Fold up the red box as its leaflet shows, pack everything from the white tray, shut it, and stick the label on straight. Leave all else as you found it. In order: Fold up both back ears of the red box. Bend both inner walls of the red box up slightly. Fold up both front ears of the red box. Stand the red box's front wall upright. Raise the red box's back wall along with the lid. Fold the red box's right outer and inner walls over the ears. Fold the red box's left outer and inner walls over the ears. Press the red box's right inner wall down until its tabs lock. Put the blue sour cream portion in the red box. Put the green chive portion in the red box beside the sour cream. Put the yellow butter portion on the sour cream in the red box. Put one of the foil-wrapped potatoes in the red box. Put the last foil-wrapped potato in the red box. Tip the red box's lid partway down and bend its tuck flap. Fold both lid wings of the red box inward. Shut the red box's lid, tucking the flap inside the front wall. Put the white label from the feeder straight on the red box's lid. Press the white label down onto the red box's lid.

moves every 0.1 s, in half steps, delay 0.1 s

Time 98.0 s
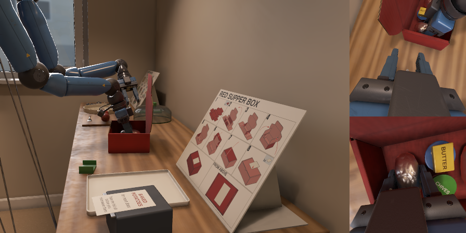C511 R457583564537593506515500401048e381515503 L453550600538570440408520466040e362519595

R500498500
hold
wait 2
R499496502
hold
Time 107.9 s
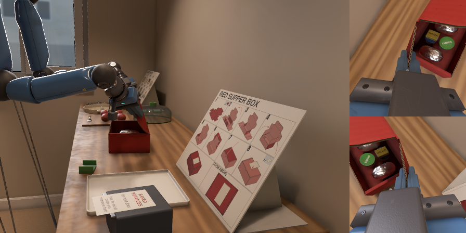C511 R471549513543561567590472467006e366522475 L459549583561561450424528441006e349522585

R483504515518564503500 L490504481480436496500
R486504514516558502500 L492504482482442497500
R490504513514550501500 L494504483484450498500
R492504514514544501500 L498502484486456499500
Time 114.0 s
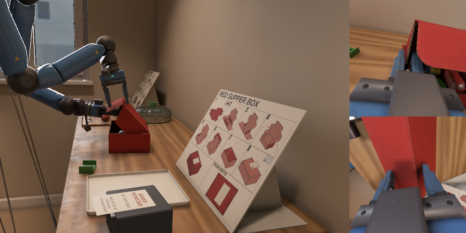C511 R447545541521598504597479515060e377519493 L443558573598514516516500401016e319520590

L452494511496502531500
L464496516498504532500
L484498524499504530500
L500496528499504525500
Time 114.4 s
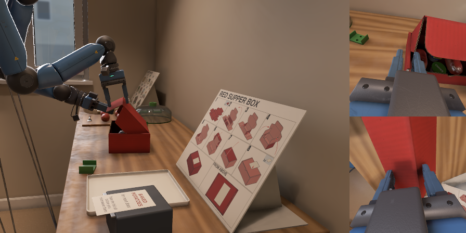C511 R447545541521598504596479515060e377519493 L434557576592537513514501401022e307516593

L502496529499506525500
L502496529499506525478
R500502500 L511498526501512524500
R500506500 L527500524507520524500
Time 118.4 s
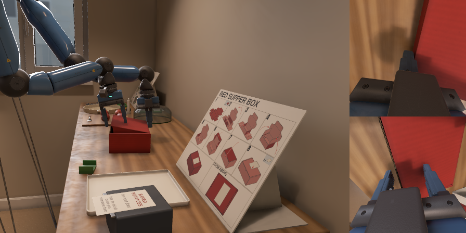C511 R444565540517598503597483516065e372521488 L477573565511598484402508483000e391507579

R492522499497500518500
R496518499498500510500
R498514499
hold
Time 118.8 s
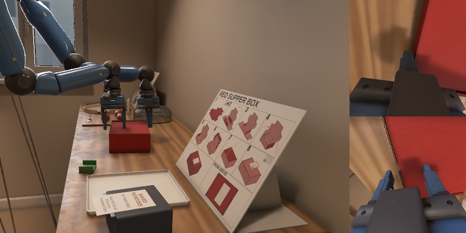C511 R443569540506600501598494516064e376519491 L477572565511598484402508483000e391507579

R498508499
hold
hold
hold
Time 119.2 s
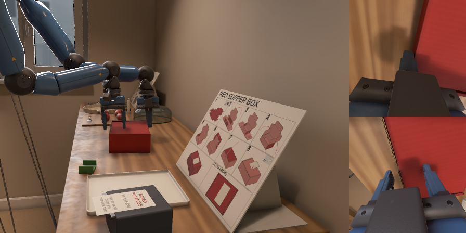C511 R443569540507600501598493516064e376519491 L477572565511598484402509483000e391507579

hold
hold
L502500501
L502502501
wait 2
R501464486504508501500 L507456503
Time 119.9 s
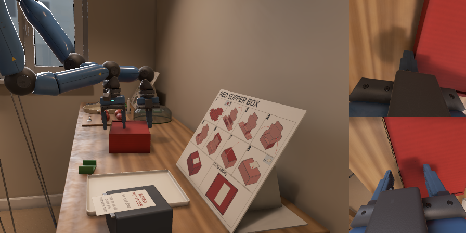C511 R443569540507600501598493516064e376519491 L477573565511598484402509483000e391507579

R505422465510520497460 L511412504496496499500
R514418428520542488500 L501390513484476496500
R518436391531562482500 L487386523472452495500
R520442373536570480500 L473384530462436493500
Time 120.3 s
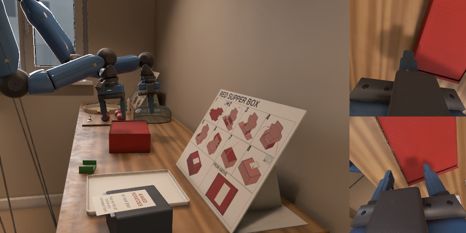C511 R445556528513599510599488492064e373521486 L478554568516596478405509470000e390508581

R522442369537574478500 L467388534454428492500
R524442370535576477500 L466390536452426492500
R524442370535576477500 L467390539452426492500
R526442368535576477500 L467392539452426492500
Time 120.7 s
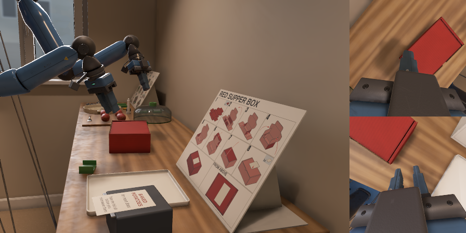C511 R450543499538589523576484437024e357523476 L471529575539584462435496424000e378514587

R525444368537576478500 L469396535454428492500
R522446364537578478500 L474410528459438495500
R520452364537574478500 L479430522470452495500
R517464371543554485500 L489460511484472498500
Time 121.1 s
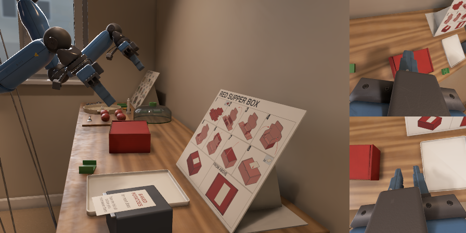C511 R455531470564575517527500404024e348523477 L464507583563569463478470407000e368518589

R511472380549536489500 L499488504494490500500
R509480379558526491500
R509486370565520489500
R505488362567520488500
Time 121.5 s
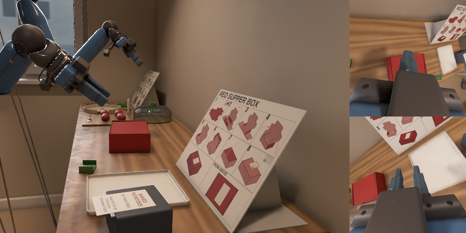C511 R457526443575560528502539408024e356523475 L463504584566566466486466407000e367519589

R500488358569520489500
R500488360569518489500
R501488361571520489500
R503490363570520491500
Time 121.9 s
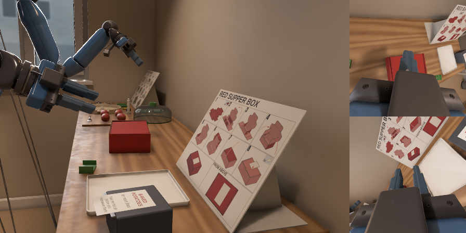C511 R458524411584534543497581442024e367520457 L463504583566566465486466407000e367519589

R503492368566518492500
R503492379559518491500
R504494398552516493500
R503496432536510495500
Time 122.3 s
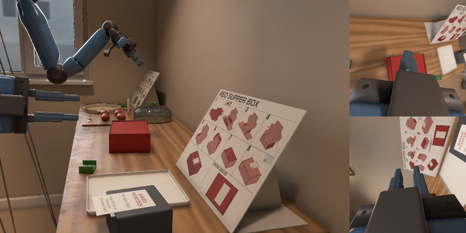C511 R458522383591506541499599488024e373511434 L464504583566566465486466407000e367519589

R502498473515504500500
hold
hold
R501502503
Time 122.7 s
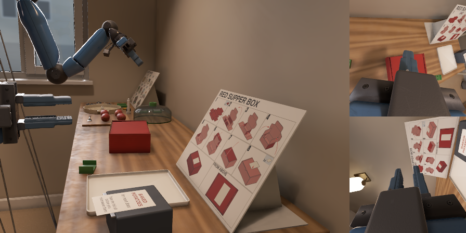C511 R458521376592500538500600500024e375507427 L463504583566566466486466407000e367519589

hold
hold
R500500500
hold
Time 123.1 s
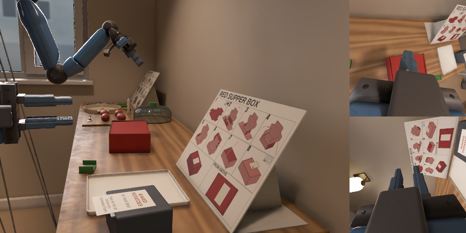C511 R458521376592501538500600500024e375507427 L463504583566566466486466407000e367519589

hold
hold
R500502500 L498502499
R500510500e499512502 L498510499e500512500
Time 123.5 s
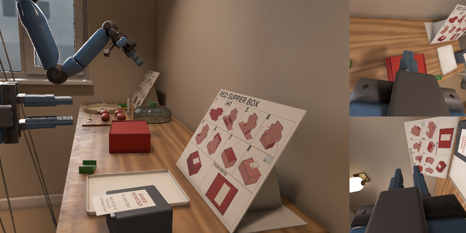C511 R458521377592501538499600500024e375507427 L463504584566566466486466407000e367519589

R500522500e499526502 L500520500e502524501
R500534500e499536502 L500532500e502534501
R500540500e500540500 L500542500e498540499
R500550500e500540500 L500550500e494544500
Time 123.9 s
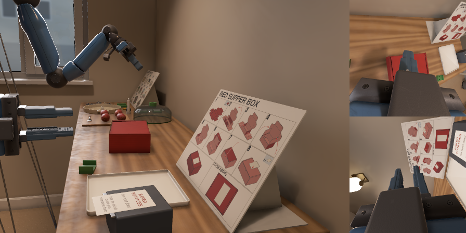C511 R458528377592501538499600500024e375511427 L463510583566566466486466407000e366523589

R500552500e501540498 L500550500e492542499
R500544500e500540500 L500546500e496542499
R498538499e499542502 L500540500e500540500
R498538499e499542502 L498540499e500540500
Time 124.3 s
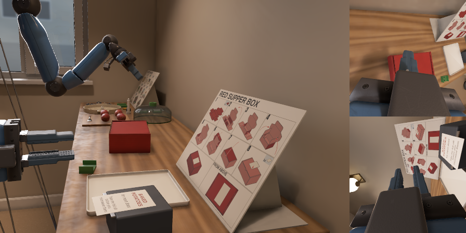C511 R458538377592501538500600500024e375520427 L463521583566566466486466407000e365533589

R500540500e500542500 L497540501e500540500
R500540500e500542500 L499540502e500542500
R500540500e499542502 L500540500e500542500
R500540500e499542502 L500540500e500540500
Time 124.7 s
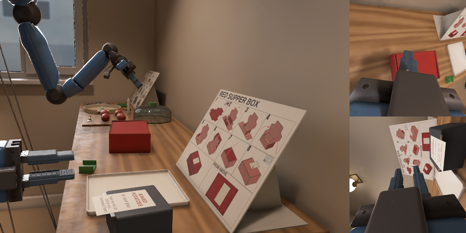C511 R458548377592501538499600500024e375530427 L463531583566566466486466407000e365542589

R500540500e499542502 L500540500e500540500
R500540500e499542502 L500540500e500540500
R500540500e499542502 L500540500e500540500
R500540500e499542502 L500540500e500540500
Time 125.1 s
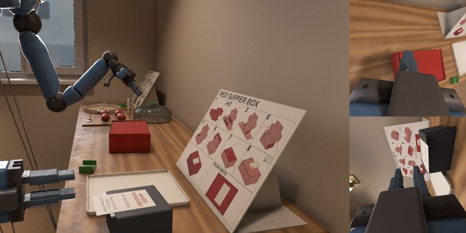C511 R458557377592501538499600500024e375539427 L463540583566566466486466407000e365552589

R500540500e500542500 L500540500e500540500
R500536500e499542502 L500536500e502540501
R500526500e499544504 L500528500e507538503
R500516500e499530504 L500516500e507524503
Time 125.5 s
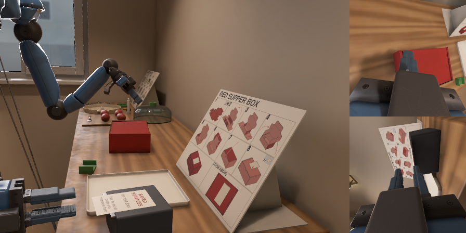C511 R458565377592501538499600500024e375548427 L463548583566566466486466407000e366561589

hold
hold
L497500501
hold
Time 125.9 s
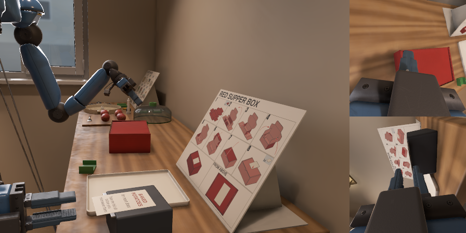C511 R458567377592501538499600500024e375552427 L463549583566566465486466407000e367564589

hold
R522508509
R542514519501500498500
R546510520
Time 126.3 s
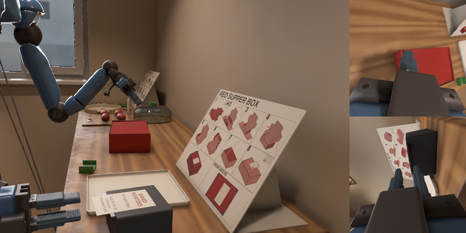C511 R462568378592500538500600500024e376552427 L463549583566566466486466407000e367564589

R541502516
R524500510
hold
hold
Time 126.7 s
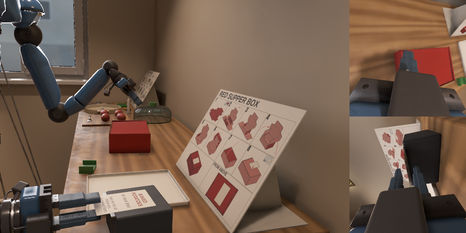C511 R469569381592500538500600500024e379551428 L463550583566566466486466407000e367564589

R498500499500500500475
hold
hold
hold
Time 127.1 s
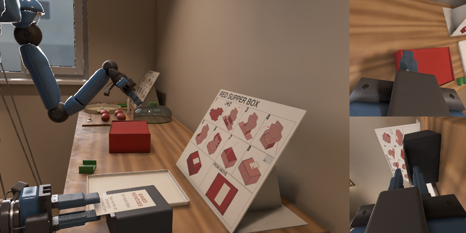C511 R468569381592500538500600500024e379551428 L463550583566566466486466407000e367564589

hold
hold
hold
hold
R499494502
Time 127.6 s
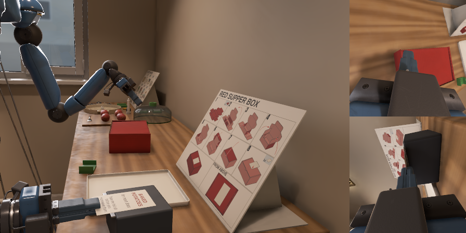C511 R469568381592499539501600500000e379551428 L463550583566566466486466407000e367564589

R497488501
R496478499
R496466500
R504444510
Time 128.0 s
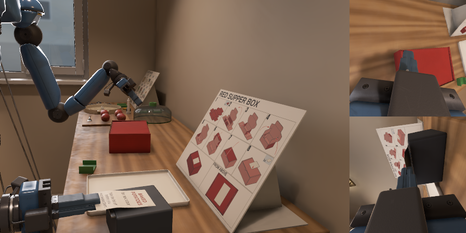C511 R468565381592500538500600500000e379552429 L463550583566566466486466407000e367564589

R518428526499502502500
R518440563499502504500
R511462597497504507500
R506472616496506509500
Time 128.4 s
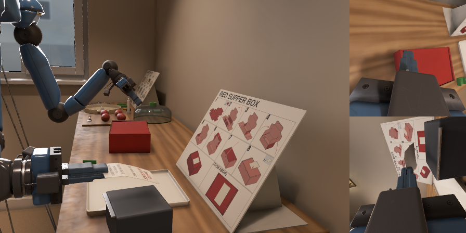C511 R471552391593503537497600499000e378556436 L463550583566566466486466407000e367564589

R503474622496506509500
R503474624497504507500
R504474624497504507500
R503478624498504510500
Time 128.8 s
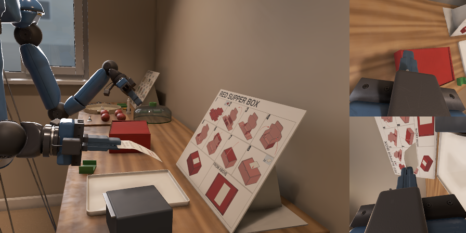C511 R472547418594511532489599496000e371565456 L463550584566566466486466407000e367564589

R499482627498504510500
R493488626498506506500 L500500500
R487496626497506501500
R483502624500504500500
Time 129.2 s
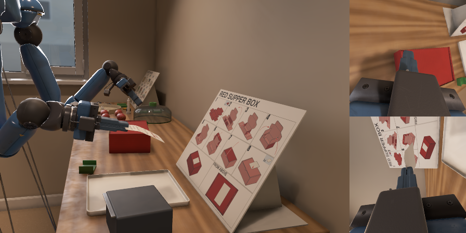C511 R472543446595518527483598495000e361568471 L463550583566566466486466407000e367564589

R481504624501504498500 L499500497
R478508625501504498500 L503502475499504504500
R477512624500504500500 L508506447497510507500
R477514611501504498500 L511508435496512511500
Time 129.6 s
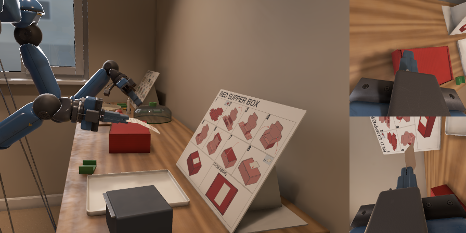C511 R467545474596518523483598496000e342567480 L464550580564567463484465408000e367564589

R475516600502504494500 L510510431496512511500
R475516589503502493500 L511508433496512511500
R476516581501500492500 L508508441496512509500
R477516575500500494500 L507506449496510509500
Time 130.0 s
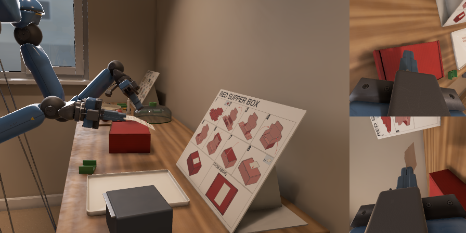C511 R461548496597513520487599497000e330565472 L466552565555571456479461411000e373562585

R478514573502502494500 L507508449496510509500
R478514571502502494500 L507506449497510507500
R478514573500502494500 L507506451497510507500
R477514575500502494500 L507506451497508507500
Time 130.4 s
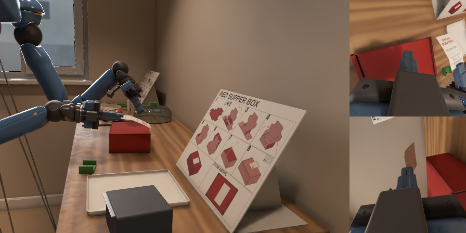C511 R456551512598509519492600498000e331564462 L468554553546573450475457413000e377560583

R474514582503502493500 L509506450497508507500
R469516595503502493500 L508506452497510507500
R470516591501502492500 L505502465498508506500
R477512575501502492500 L501502486499502504500
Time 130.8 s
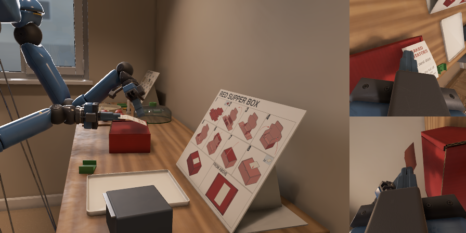C511 R450555532598503517497600500000e342566459 L470555542538575446472454416000e382558579

R485508548
R492502520 L499498502
R499500504500500500500
hold
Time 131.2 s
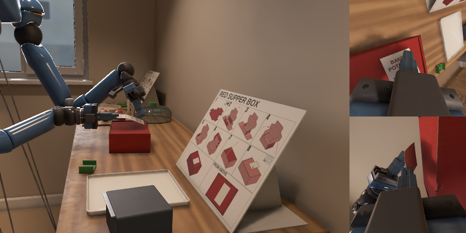C511 R447556541599500516500600500000e348567463 L470556542537575445472453416000e383557579

hold
R501508498499500502500
R499522497500500504500
R496530499500500506500 L498508499
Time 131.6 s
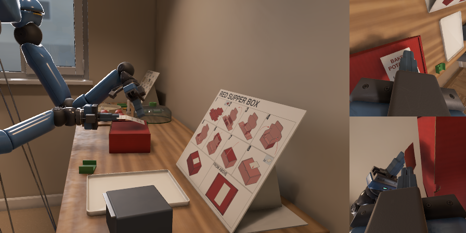C511 R447558540599501516499600500000e348567463 L470555542537575445472453416000e383557579

R496530499497500507500 L498522499
R498526499498500510500 L500532500
R498522499499500513500 L500536500
R498514499499500508500 L500534500
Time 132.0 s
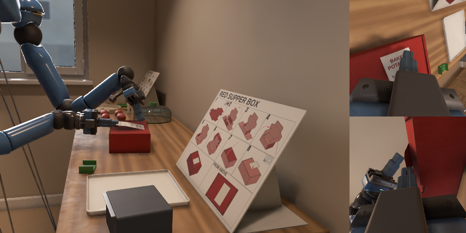C511 R447564540598508516493600499000e348567462 L470561542537575445472453416000e381558579

R499504502499500504500 L500528500
L498520499
R500500500500500500510 L500514500
R500500500500500500508 L500514500
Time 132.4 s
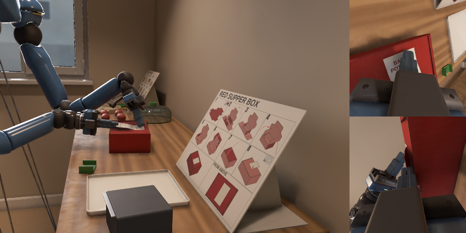C511 R446565540598511516490599498000e348567463 L470565542538575445472453416000e378560579

hold
hold
hold
hold
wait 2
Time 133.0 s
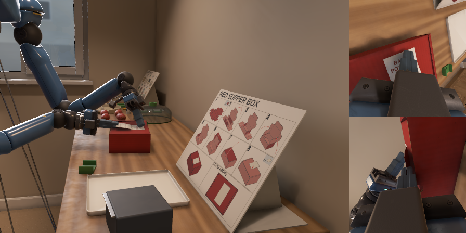C511 R446565540598510516490599498002e348567463 L470566542538574445472453417000e378560579

R500504500500500500506
R498502499
R498500499
R488498497
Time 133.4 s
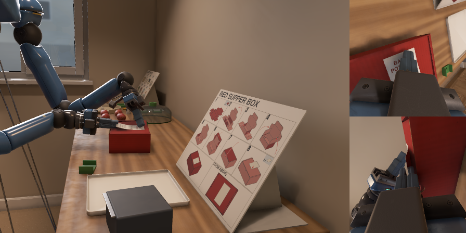C511 R446564540598510516490600498006e348567463 L470566542538574445471453417000e378560579

R474496496
R474490479 L500502500
R482486452499500502500 L498484499
R499480431 L480476496
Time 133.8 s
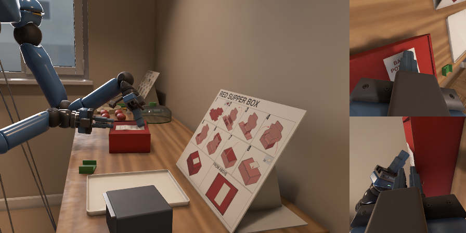C511 R442563538598510516490599498012e347566458 L470565542538574445472453416000e378560579

R516476420499500502500 L452480492
R529474417499500502500 L447498492
R534472419501500503528 L465516495
R537472422500500504500 L486524497
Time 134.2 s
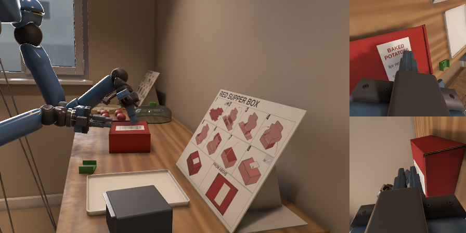C511 R445559521598512516488599498012e335563452 L462562540538575446472453416000e373562579

R542474422 L498524499
R544476423499502502500 L502518501
R542476426499502502500
R542476426 L502504501
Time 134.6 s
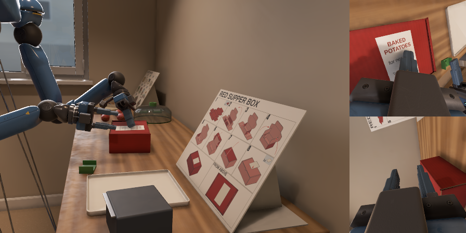C511 R453553503598515516485599498040e326562462 L460566540538574445472453416000e370563579

R545476425499500504500 L502486501
R541476428 L487476499
R536478437 L458478492
R523482453 L445494491
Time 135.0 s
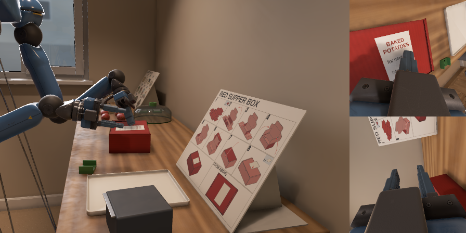C511 R463547487597517516483599497040e331565474 L460563540538575445472453416000e371563579

R509490478 L464512494
L482524497
L496526500
L502520501
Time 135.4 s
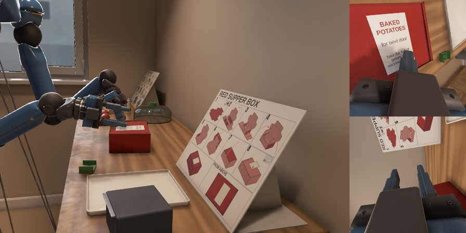C511 R466545481597517516484599497040e336566477 L451565538538575446472453416000e363565579

hold
hold
hold
hold
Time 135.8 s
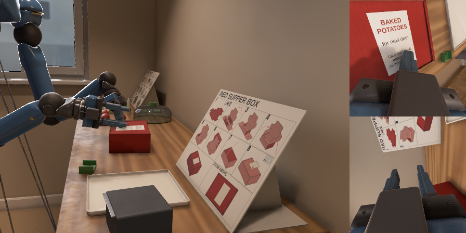C511 R466545481597517516484599497040e336566477 L451566538538574445472453417000e362565579

hold
R502502501
R504502500
R504502500499500502500
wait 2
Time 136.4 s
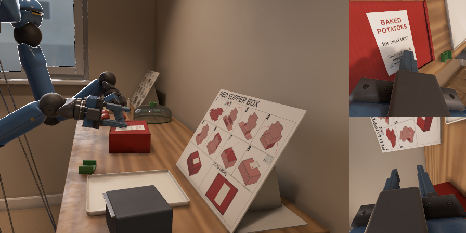C511 R466545481597517516483599497040e336566477 L451566538538574445472453417000e362565579

L502490501
L502470505502500501540
L507464537503492493500
L510472573508484486500
